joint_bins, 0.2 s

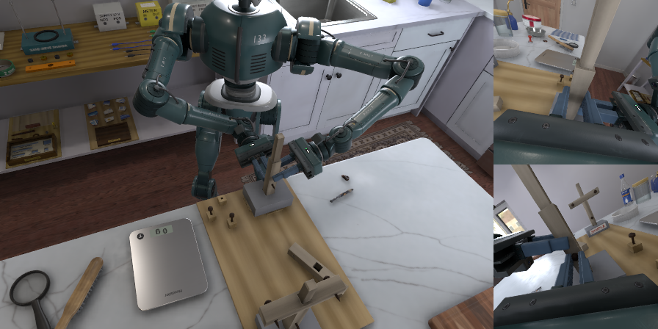R joints 84 2 -119 106 -19 -83 131, 471 130 95, 89 45 -1, 44 -86 -26, 12. L joints 103 67 -121 113 -5 16 -93, 490 148 131, 45 -83 -33, -88 -47 0, 24. Torso joints 418. Base. Camera 1084 87 817, -67 -2 -75, -10 99 6

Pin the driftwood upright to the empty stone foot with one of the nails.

128 128 128 129 127 127 128 50 128 128 128 127 128 130 128 33 128 128 128 128
